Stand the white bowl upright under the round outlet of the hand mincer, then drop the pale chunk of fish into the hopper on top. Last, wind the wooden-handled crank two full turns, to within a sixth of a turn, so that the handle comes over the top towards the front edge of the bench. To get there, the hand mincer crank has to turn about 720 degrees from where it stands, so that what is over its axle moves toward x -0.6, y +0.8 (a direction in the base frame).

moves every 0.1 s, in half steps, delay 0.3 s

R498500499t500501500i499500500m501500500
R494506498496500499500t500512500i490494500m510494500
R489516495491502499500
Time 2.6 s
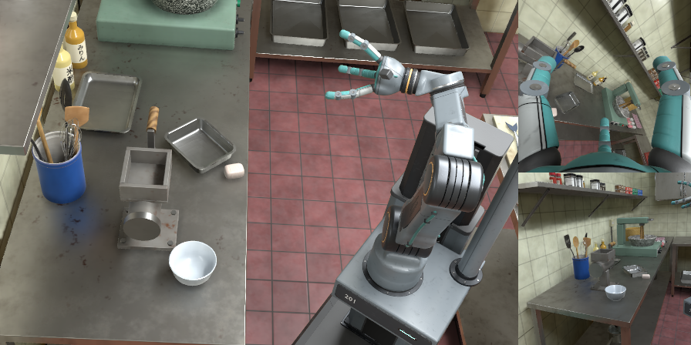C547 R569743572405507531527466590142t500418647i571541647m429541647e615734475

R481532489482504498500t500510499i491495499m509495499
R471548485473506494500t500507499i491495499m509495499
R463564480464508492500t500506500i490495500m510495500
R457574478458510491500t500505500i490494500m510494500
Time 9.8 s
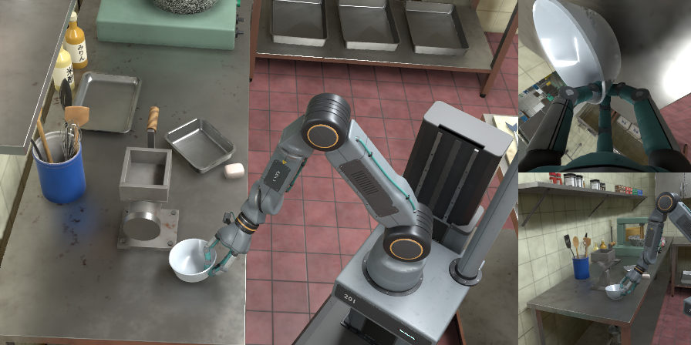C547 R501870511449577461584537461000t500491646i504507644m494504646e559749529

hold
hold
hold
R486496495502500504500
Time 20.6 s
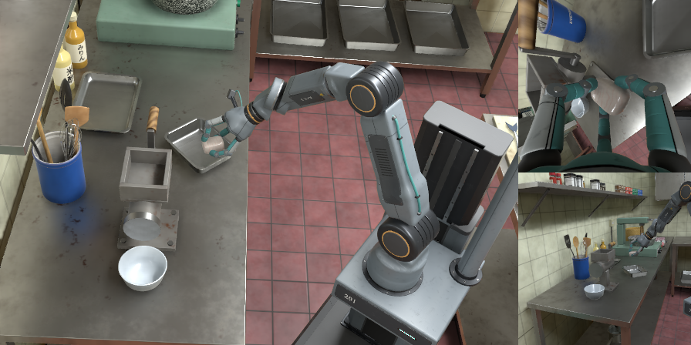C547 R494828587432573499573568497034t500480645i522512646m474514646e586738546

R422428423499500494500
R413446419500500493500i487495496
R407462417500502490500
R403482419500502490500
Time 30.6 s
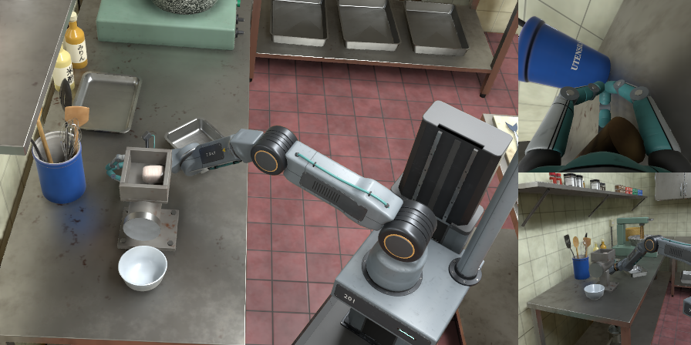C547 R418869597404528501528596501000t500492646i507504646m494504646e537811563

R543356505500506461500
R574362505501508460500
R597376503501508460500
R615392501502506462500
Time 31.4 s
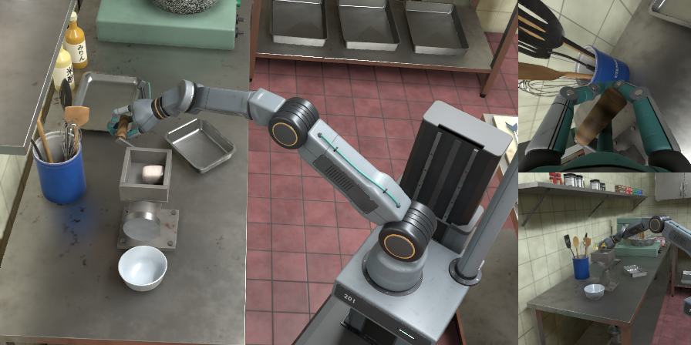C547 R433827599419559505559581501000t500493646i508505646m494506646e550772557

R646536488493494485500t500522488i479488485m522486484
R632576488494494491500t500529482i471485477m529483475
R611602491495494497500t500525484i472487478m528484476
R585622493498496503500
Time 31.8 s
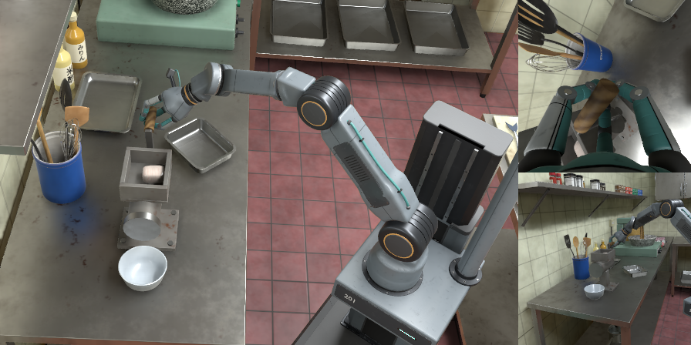C547 R458824598427568502568573500000t500491647i507501645m496502645e564754554

R558636496500500507500
R527644499503504509500
R498648503507508512500
R465646505509510516500
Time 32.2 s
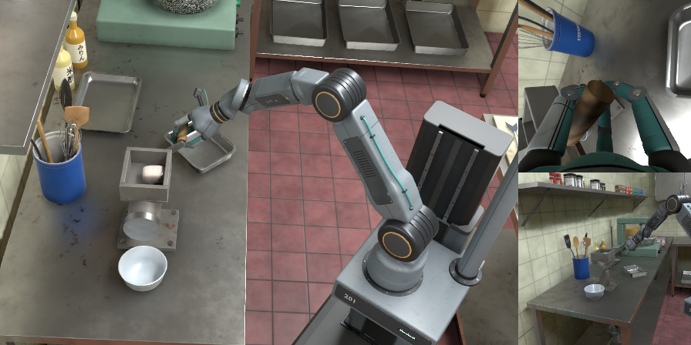C547 R474843596426568499568574500000t500492646i506501644m497502645e569753557

R438636506510512521500t500520487i477489483m523486481
R412616508509512526500t500513492i485493490m516490488
R389592506509512530500t500507496i493498496m507495495
R367558506506510533500t500502499i499501500m501498499
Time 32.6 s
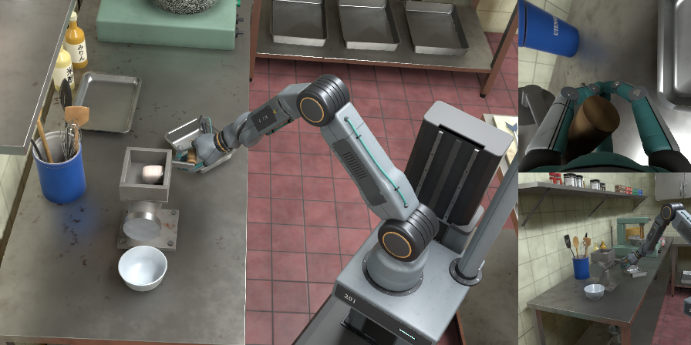C547 R470867597421561505561579500000t500493646i507501644m497502645e558767564

R355530500503504534500t500502499
R351502498501498534500t500502498i499500499m501498498
R354478494497492532500
R359450493495488528500m502497498
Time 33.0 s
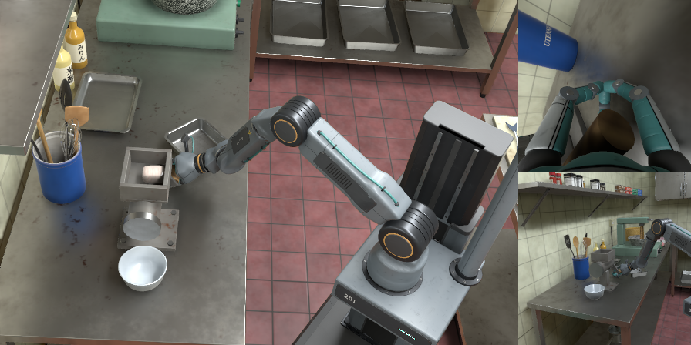C547 R449879599412546511546589500000t500491647i508502645m495503646e545789565

R370424491495486518500
R392396492494486505500
R420372494496490492500t500503499
R462356498496496478500i498500500m503497499
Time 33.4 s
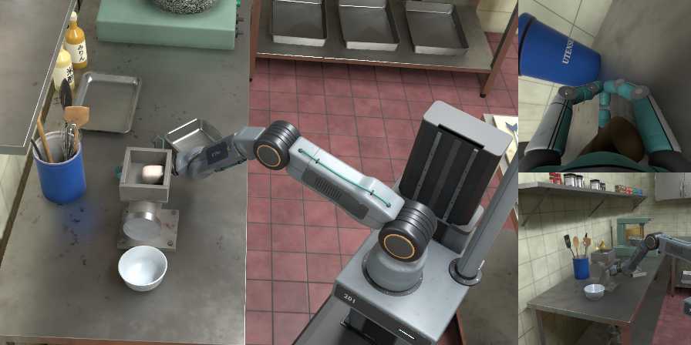C547 R424874598404529504529596500000t500491646i508502645m495503645e538808563

R503350502500502468500
R543354505502506462500t500503499
R571364505501506460500i497499499
R597376503501508460500t500504499
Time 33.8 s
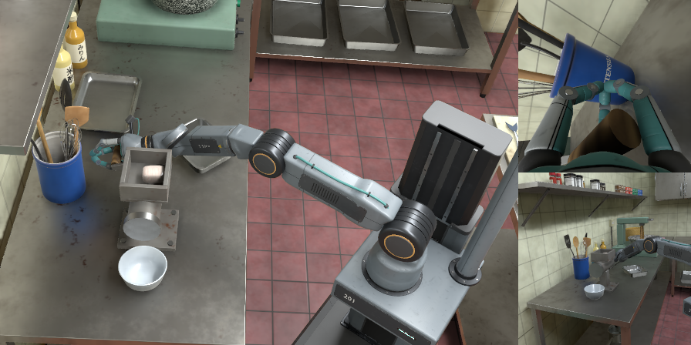C547 R413855597406534499534594500000t500491646i508503645m495504646e537809562

R614390503501506460500
R629410499500504464500
R633430497500502468500m503495498
R624456495497500476500
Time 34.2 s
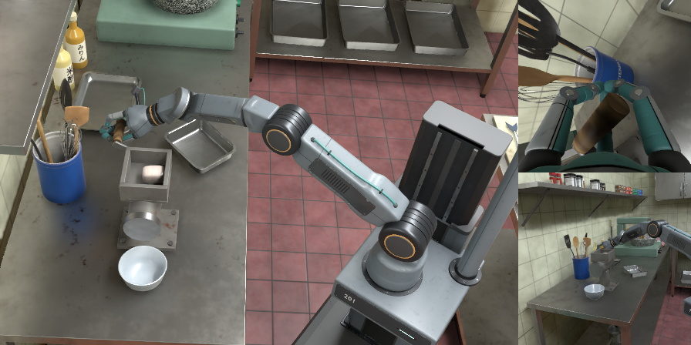C547 R427831598417555504555583501000t500492647i508503646m495505646e546778558

R602478492495498482500t500510495i490495495m509493494
R565496494t500520488i480488486m519487486
R533504494497498493500t500527483i471484476m528482475
hold
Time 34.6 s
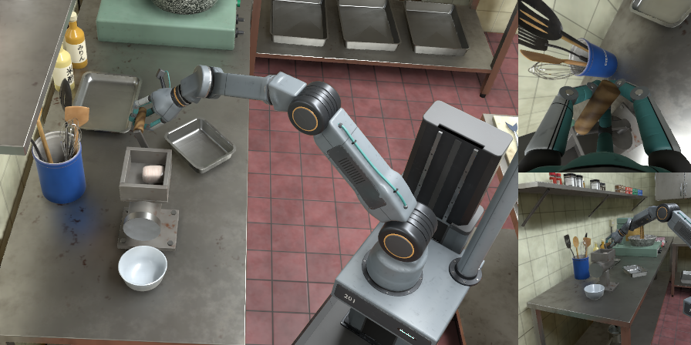C547 R448821598425566504566575500002t500489648i509504646m496504646e559759555

Rt500523485
Ri471487478
Rt500517491i479491486m520488485
R501504496t500505498i493497497m506496497
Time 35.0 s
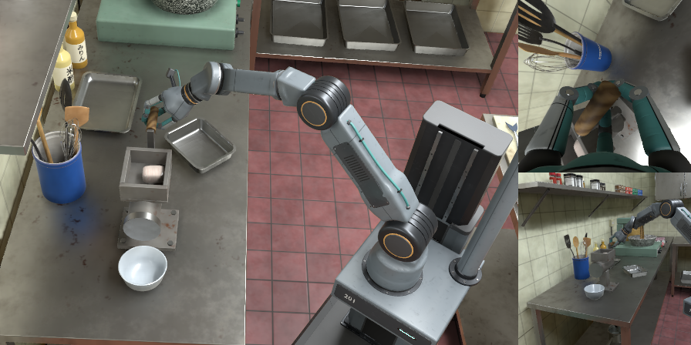C547 R452822598427568503568573499000t500492646i508502645m497503645e561757554

R498506496t500499500i501500500m499500500
R496508495t500497500i503501500m497501500
R498506496t500495499i504502499m495503499
R507496497t500484499i515510500m481510500
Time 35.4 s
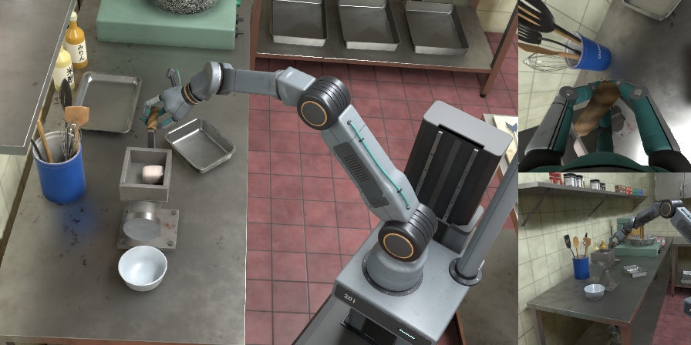C547 R452822598427568503568573499000t500491647i508502646m497504646e561757554

R521480497t500477500i524516501m472515501
R538462497t500466501i532521502m468517502
R554446496t500472501m473515501
R564428495
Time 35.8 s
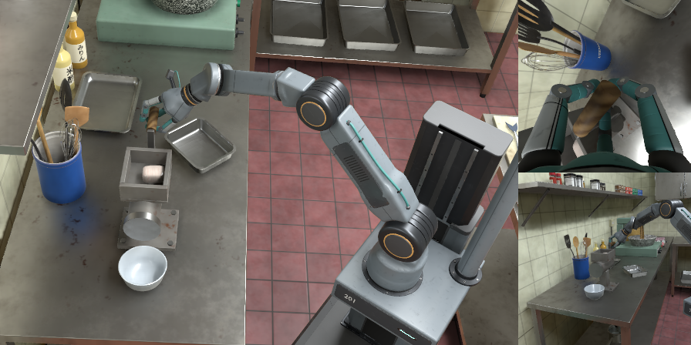C547 R452822598427568503569573499020t500480646i517507645m486509645e561758554

R567416495
R561408496
R551410496
R539422495t500499500
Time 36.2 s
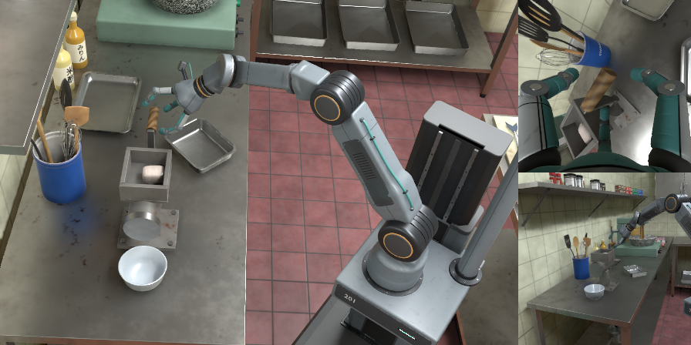C547 R463811597427568503568573499087t500448647i545525647m456526647e571748551

R529438496
R521456497
R513472499
R507486497
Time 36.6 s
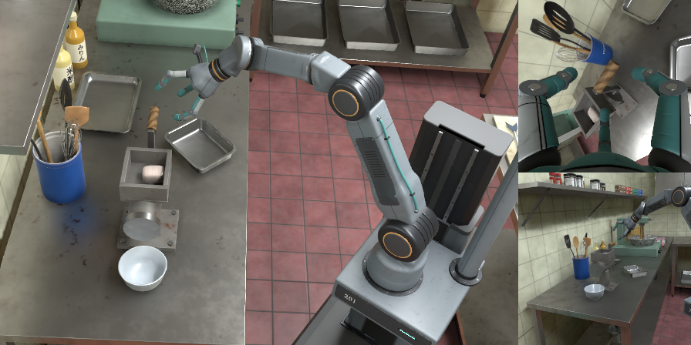C547 R470797597427568503568573499089t500447647i545526647m455526647e578742548

hold
hold
hold
hold
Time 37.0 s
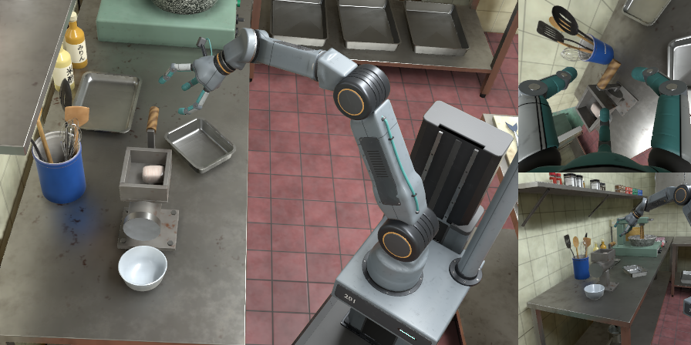C547 R472793597427568503568573499089t500447647i545526647m455526647e580741547

hold
hold
hold
hold
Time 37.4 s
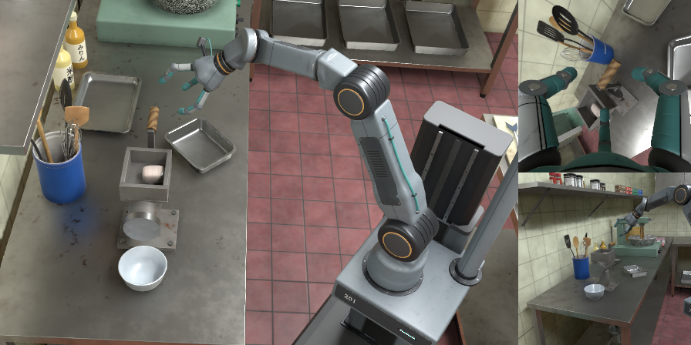C547 R472793597427568503568573499089t500447647i545526647m455526647e580741547

hold
hold
hold
hold
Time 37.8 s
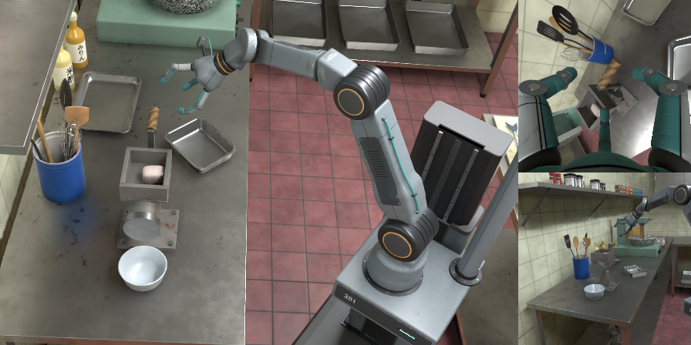C547 R472793597427568503568573499089t500447647i545526647m455526647e580741547

hold
hold
hold
hold
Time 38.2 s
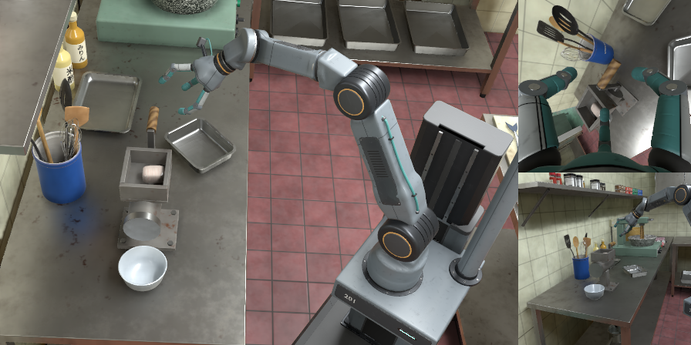C547 R472793597427568503568573499089t500447647i545526647m455526647e580741547

hold
hold
hold
hold
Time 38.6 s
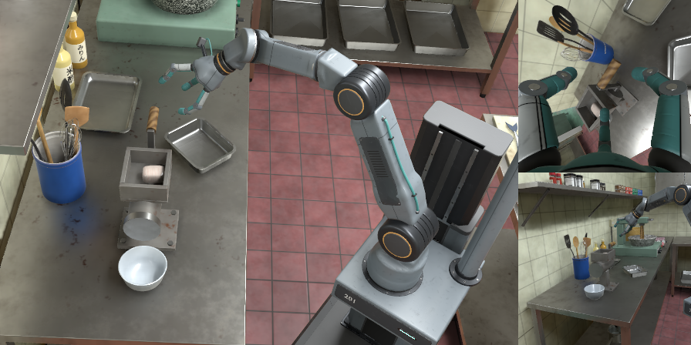C547 R472793597427568503568573499089t500447647i545526647m455526647e580741547

done
